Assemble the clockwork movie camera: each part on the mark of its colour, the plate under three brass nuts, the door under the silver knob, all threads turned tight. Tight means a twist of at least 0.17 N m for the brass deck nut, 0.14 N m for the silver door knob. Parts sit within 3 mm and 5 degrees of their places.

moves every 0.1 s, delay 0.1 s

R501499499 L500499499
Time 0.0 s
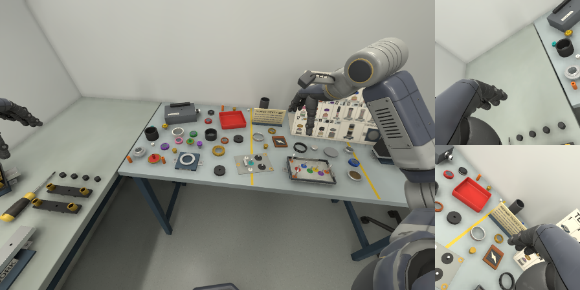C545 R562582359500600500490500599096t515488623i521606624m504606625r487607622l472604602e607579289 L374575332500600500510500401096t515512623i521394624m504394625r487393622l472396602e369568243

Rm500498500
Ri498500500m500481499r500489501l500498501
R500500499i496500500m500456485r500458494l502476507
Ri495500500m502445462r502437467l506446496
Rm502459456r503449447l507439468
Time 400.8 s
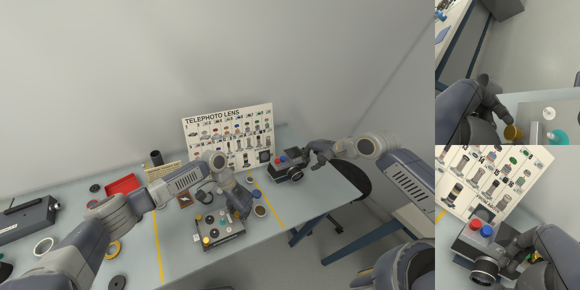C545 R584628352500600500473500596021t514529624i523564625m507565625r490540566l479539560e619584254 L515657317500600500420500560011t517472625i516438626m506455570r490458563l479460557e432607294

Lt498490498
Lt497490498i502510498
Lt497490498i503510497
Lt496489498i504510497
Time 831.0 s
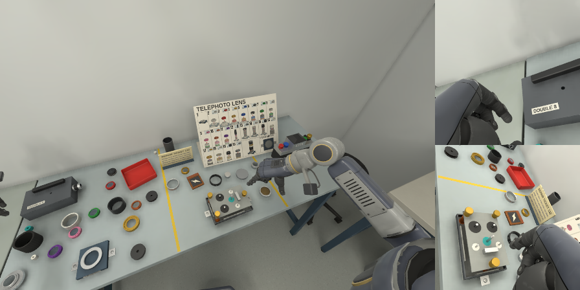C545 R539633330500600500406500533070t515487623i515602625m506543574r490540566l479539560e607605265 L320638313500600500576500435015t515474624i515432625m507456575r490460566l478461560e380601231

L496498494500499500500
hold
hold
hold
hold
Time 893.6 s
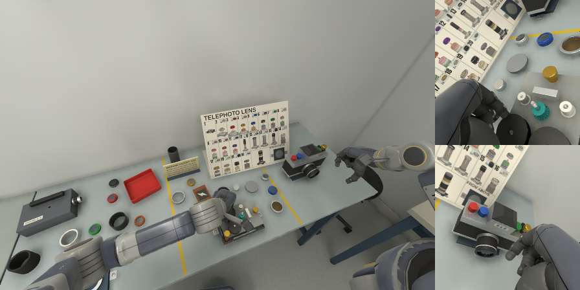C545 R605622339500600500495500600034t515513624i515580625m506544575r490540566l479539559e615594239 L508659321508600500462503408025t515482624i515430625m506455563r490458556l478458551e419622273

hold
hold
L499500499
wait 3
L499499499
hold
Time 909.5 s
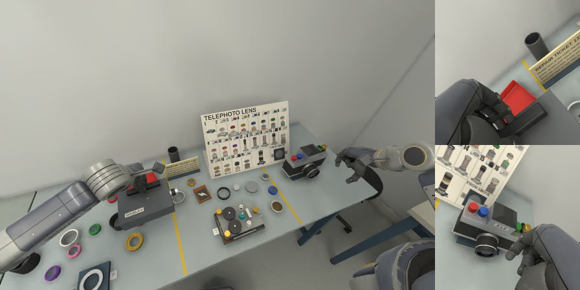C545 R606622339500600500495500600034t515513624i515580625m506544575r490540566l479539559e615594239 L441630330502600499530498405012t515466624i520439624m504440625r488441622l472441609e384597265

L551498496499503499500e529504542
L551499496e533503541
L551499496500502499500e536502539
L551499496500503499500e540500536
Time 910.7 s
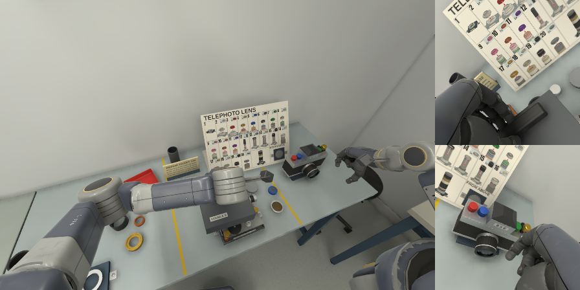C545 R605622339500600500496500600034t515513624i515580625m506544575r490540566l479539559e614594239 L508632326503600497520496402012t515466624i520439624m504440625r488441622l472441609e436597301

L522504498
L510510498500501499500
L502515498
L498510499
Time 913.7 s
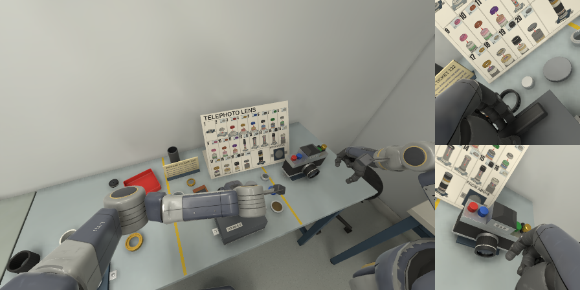C545 R605622339500600500495500600034t515513624i515580625m506544575r490540566l479539559e614594239 L515651326504600495526494404012t515466624i520439624m504440625r488441622l472441609e442603298

L499500499
L499499500500499500500
L498499500
L498499500
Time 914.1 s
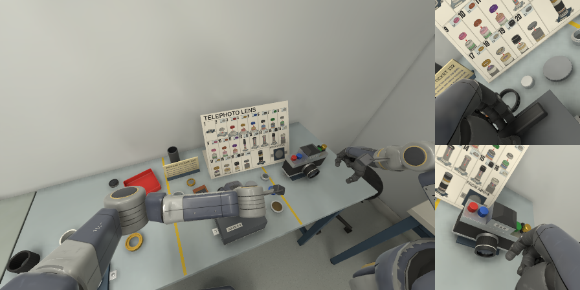C545 R605622339500600500495500600034t515513624i515580625m506544575r490540566l479539559e614594239 L515652326503600495527494404012t515467624i520439624m504440625r488441622l472441609e442604298

L498499500499501500500
L499499499
hold
L499499498
L499500498
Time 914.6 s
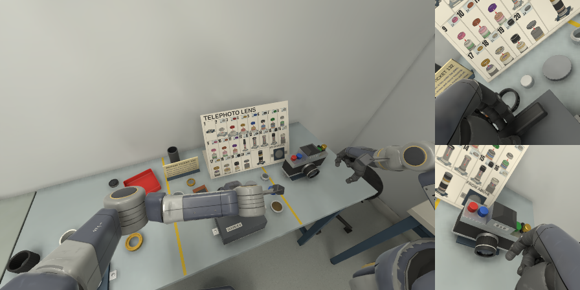C545 R605622339500600500495500600034t515513624i515580625m506544575r490540566l479539559e614594239 L515652326503600494526493404012t515466624i520439624m504440625r488441622l472441609e442604297

hold
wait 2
Lt499483494i500509497m501504498r500502499
Lt499500500i500501500m500501500r500500501
Lt500501500i500498500m500499500r500498500l500498500
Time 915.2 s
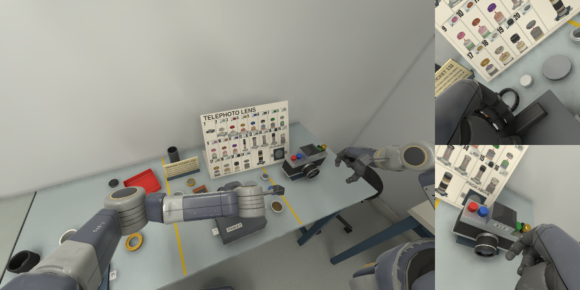C545 R605622339500600500495500600034t515513624i515580625m506544575r490540566l479539559e614594239 L515653326503600494526493404014t515468625i520439625m504440625r488441622l472441609e442604297

L499500498t499502500i500497500m500497500r500497500l500497500
Lt500503499i500496500m500496500r500496499l500495500
L499500499501500500500t500509499i500492500m500492500r500491500l500491500
Lt500507500i500490501m500491501r500492500l501491500
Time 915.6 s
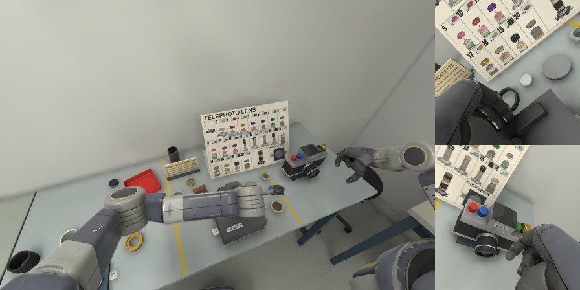C545 R605622339500600500495500600034t515513624i515580625m506544575r490540566l479539559e614594239 L515653326503600494526494404022t515472624i520434625m504436625r488436622l472435610e442604298

Lt500504500i501490500m500492500l500493500
Li501496500m500494500
Li500503500
Lm500501500
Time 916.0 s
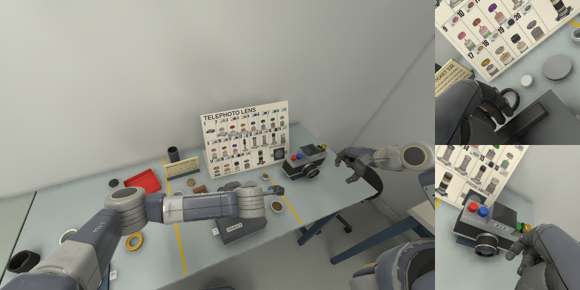C545 R605622339500600500495500600034t515513624i515580625m506544575r490540566l479539559e614594239 L515653326503600495526494404035t515476624i521426625m504428625r488430622l472428610e442604297

Li500504500m500503500
L500498498i500502500
L500496498
L499490499
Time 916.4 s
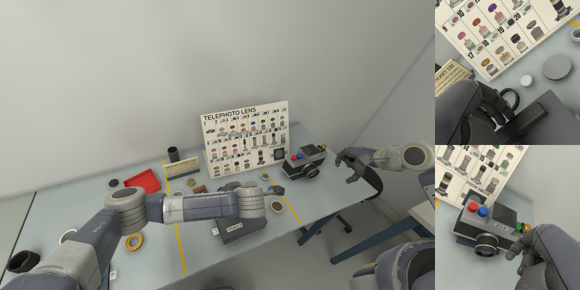C545 R605622339500600500495500600034t515513624i515580625m506544575r490540566l479539559e614594239 L515652326503600495526494404031t515476624i521430625m504430625r488430622l472428610e442604297

L499482499
L499476499
L499473499e502488508
L499478499e502489507
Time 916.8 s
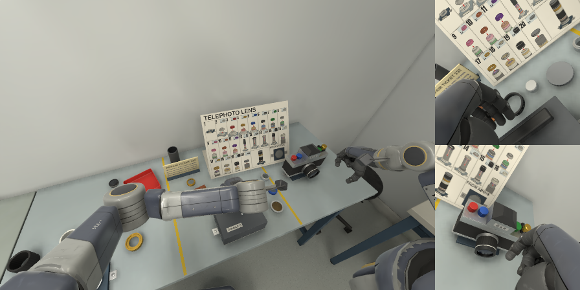C545 R605622339500600500495500600034t515513624i515580625m506544575r490540566l479539559e614594239 L515643326503600495526494404031t515476624i521431625m504430625r488430622l472428610e443600300

hold
hold
hold
L499499499
R497499499 L497499499
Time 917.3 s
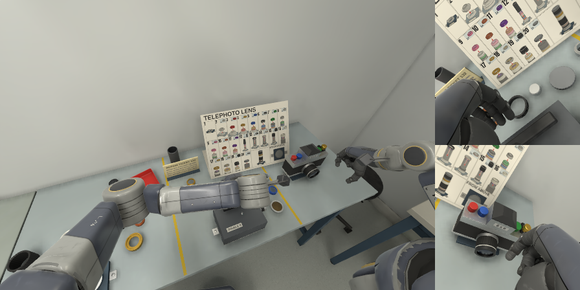C545 R605622339500600500495500600034t515513624i515580625m506544575r490540566l479539559e614594239 L515640326503600495526494404031t515476624i521431625m504430625r488430622l472428610e443599300

R487502501 L486498499
R473506504500499500500 L472497500500502500500
R458510507500498500500 L456495501500503500500e457502493
R447513508 L444494501501504500500e445501487
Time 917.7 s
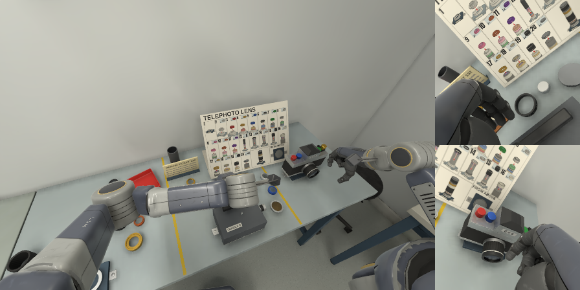C545 R594625341500600500494500600034t515513624i515580625m506544575r490540566l479539559e613597242 L504639326503600495524494403031t515476624i521431625m504430625r488430622l472428610e431600299

R442516508500499500500 L439494500501505500500e441500480
R443517508501498500500 L439494500501505501500e441498475
R445518509 L440493500501504501500e444496469
R445519509500499500500 L440493501500504501500e446494463
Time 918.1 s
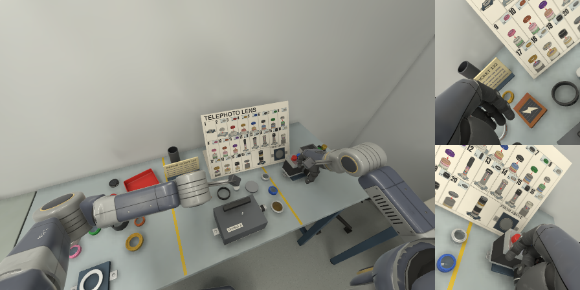C545 R570633345500600500492500600034t515513624i515580625m506544575r490540566l479539559e610603253 L478636327502600496517496401031t515476624i521431625m504430625r488430622l472428610e405600287

R445520508500498500500 L439494501500504501500e448491457
R445521508 L439494501501504500500e452489452
R445522508500499500500 L439493501501504500500e458488448
R446524508500498500500 L438493501501504501500e465486446
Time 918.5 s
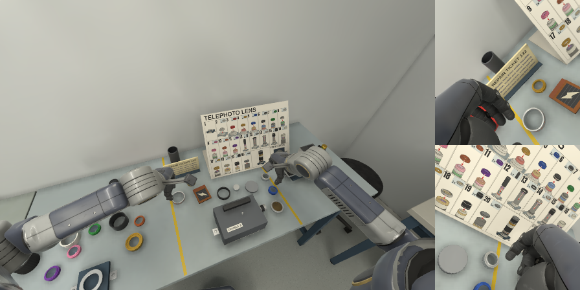C545 R549641349500600500490500600034t515513624i515580625m506544575r490540566l479539559e605607264 L455634328502600497511497401031t515476624i521431625m504430625r488430622l472428610e388596272

R449527508 L439493501501504501500e472484447
R452530508501499500500 L440494500501504500500e479483449
R459532507501499500500 L439493501501504500500e485485452
R467532505 L439493501501504501500e490485458
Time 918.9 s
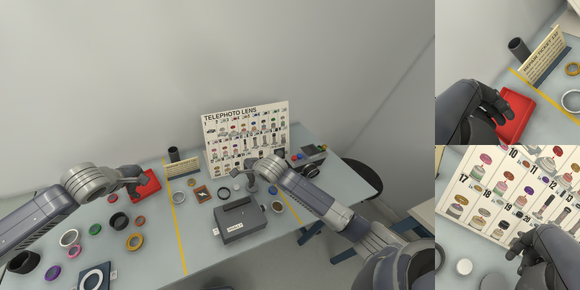C545 R527654353500600500488500599034t515513624i515580625m506544575r490540566l479539559e593613277 L428631329501600498504498400031t515476624i521431625m504430625r488430622l472428610e376590249

R479529502 L440493501501505501500
R490523501 L442493501501505501500
R497513500500499501500 L446494500501504501500
L453495500501504500500
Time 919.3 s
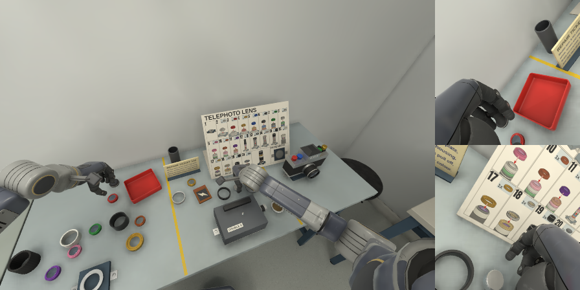C545 R519666355500600500487500599034t515513624i515580625m506544575r490540566l479539559e585618280 L399629330500600499497499400031t515476624i521431625m504430625r488430622l472428610e372583230

L463495500e499494494
L473496500501502501500e498493496
L486498499e499497499
L497499499
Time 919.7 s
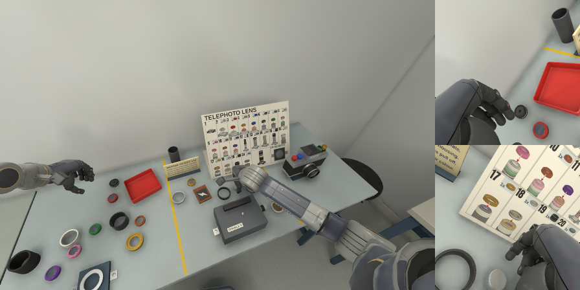C545 R519666355500600500487500599034t515513624i515580625m506544575r490540566l479539559e585617280 L387627331500600500494500400031t515476624i521431625m504430625r488430622l472428610e372581228

hold
hold
hold
R501500499
R502500499 L503500499
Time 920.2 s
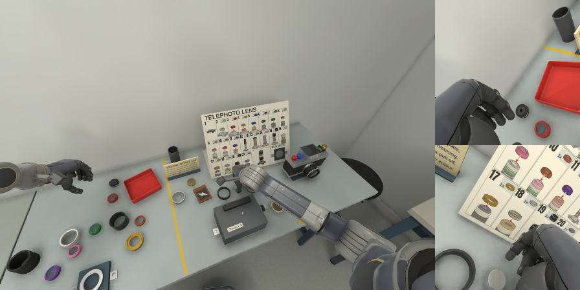C545 R519666355500600500487500599034t515513624i515580625m506544575r490540566l479539559e585618280 L386627331500600501494501400031t515476624i521431625m504430625r488430622l472428610e372581227

hold
R502499499
hold
hold
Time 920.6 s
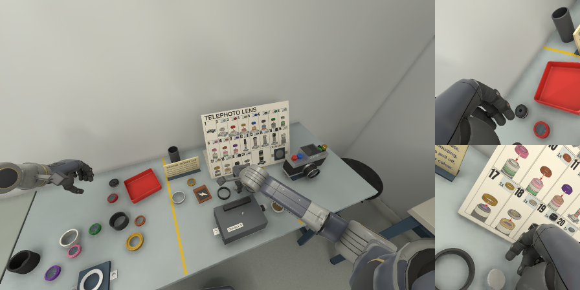C545 R520666355500600500487500599034t515513624i515580625m506544575r490540566l479539559e586618279 L387627331500600500493500400031t515476624i521431625m504430625r488430622l472428610e372581227

R501510500t500502500i500498500
R501520501t500505500i500495500e496503498
R500515500e497501499
Rt500505500i500495500e499500500
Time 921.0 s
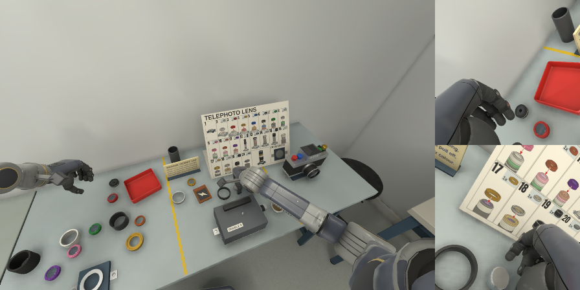C545 R520671355500600499487501599030t515516624i515577625m506544575r490540566l479539559e585618279 L387627331500600500494500400031t515476624i521431625m504430625r488430622l472428610e372581227

Rt500504500i500496500
Rt500504500i500496500
Rt500504500i500496500
Rt499504500i499496500
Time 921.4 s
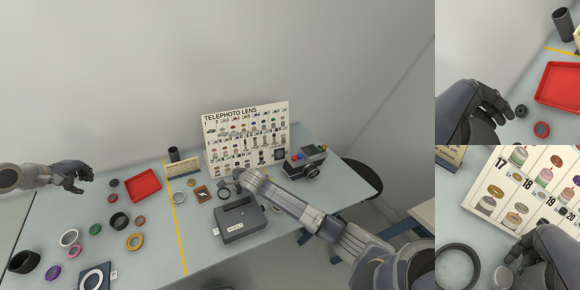C545 R519672355500600500487500599023t516521624i515573625m506544574r490540566l479539559e585619279 L387627331500600500494500400031t515476624i521431625m504430625r488430622l472428610e372581227

Rt499504500i499496500
Rt500504500i500496500
Rt500504500i500495500
Rt500504500i500495500
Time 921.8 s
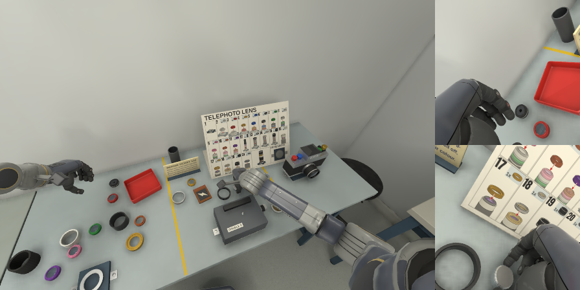C545 R519672355500600500487500599017t515525624i515569625m506544574r490540566l479539559e585619279 L387627331500600500494500400031t515476624i521431625m504430625r488430622l472428610e372581227

Rt500501500i500499500
Rt500505499i501495499m500500499r500500499
R501499499t501510497i502490497m500500497r500500497l500500497
R501494499t501513496i502488496l501500497
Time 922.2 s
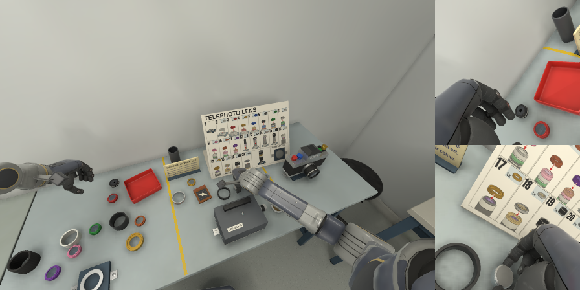C545 R519672355500600500487500599014t515527624i515567625m506544573r490540565l478539559e585619279 L387627331500600500494500400031t515476624i521431625m504430625r488430622l472428610e372581227

R501487499t501512497m500500497r500500497
R501478498501499500500t501513497i501488497m500500497r500500497l501501498
R501469494500496500500m500500497l501500498e510490506
R501463487500489500500m500500497r500500497l500500498e517485505
